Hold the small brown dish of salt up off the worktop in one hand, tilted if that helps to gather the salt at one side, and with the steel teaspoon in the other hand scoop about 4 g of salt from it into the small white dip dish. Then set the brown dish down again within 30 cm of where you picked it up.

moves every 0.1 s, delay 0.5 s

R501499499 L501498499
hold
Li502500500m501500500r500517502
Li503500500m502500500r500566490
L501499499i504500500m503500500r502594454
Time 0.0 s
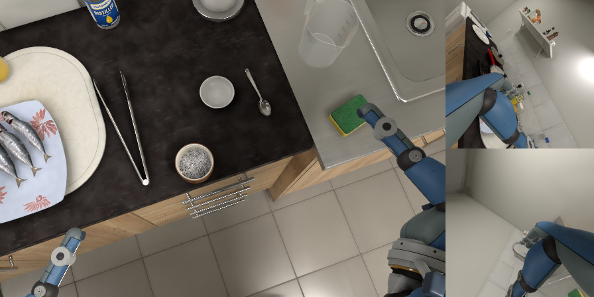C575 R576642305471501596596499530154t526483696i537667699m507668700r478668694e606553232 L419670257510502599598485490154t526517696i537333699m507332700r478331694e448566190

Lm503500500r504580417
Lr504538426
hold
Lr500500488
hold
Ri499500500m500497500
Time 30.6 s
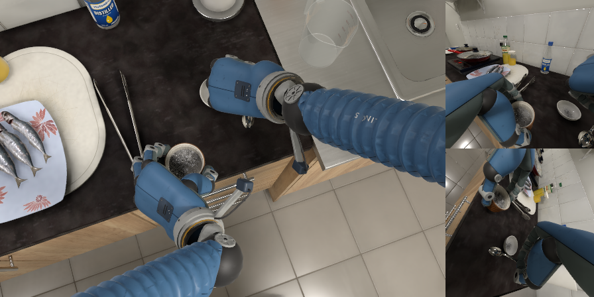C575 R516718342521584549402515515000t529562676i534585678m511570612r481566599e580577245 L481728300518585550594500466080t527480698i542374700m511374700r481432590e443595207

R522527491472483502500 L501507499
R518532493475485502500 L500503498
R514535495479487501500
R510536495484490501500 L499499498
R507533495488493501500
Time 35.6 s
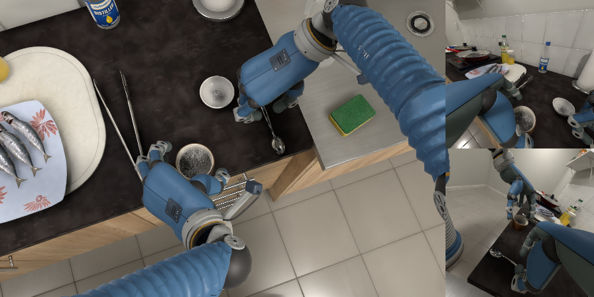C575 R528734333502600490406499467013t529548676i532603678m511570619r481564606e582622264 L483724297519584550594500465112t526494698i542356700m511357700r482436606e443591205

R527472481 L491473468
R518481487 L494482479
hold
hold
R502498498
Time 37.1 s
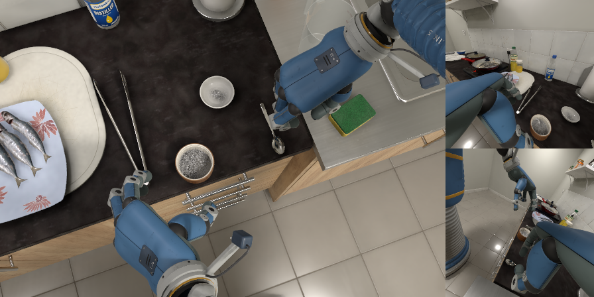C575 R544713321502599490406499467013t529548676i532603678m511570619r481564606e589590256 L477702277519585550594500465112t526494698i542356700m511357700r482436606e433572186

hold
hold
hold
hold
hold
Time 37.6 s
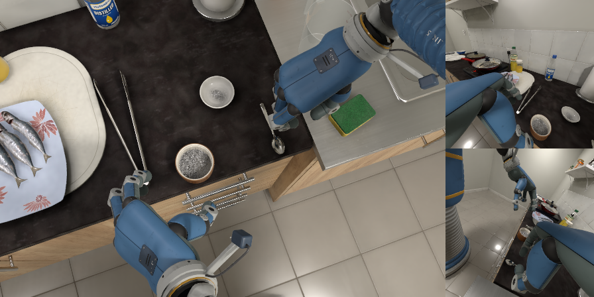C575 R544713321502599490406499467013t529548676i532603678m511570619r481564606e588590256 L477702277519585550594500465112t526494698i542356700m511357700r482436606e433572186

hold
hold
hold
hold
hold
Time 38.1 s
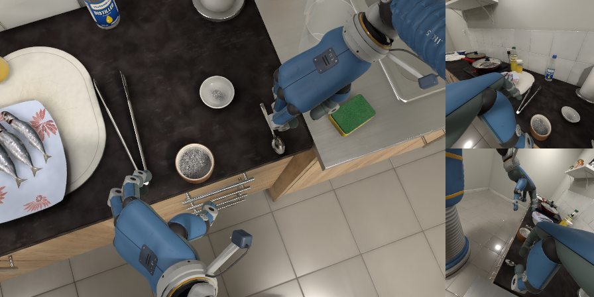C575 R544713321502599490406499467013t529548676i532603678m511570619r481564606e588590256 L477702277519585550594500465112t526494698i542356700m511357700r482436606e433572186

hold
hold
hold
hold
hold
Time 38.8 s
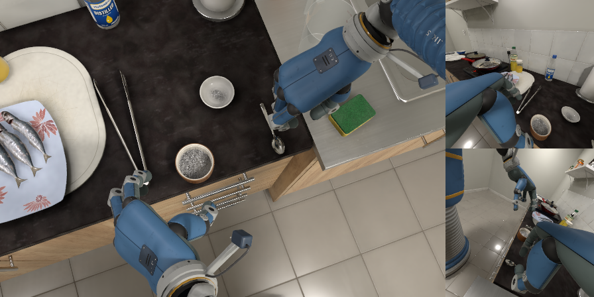C575 R544713321502599490406499467013t529548676i532603678m511570619r481564606e588590256 L477702277519585550594500465112t526494698i542356700m511357700r482436606e433572186

done
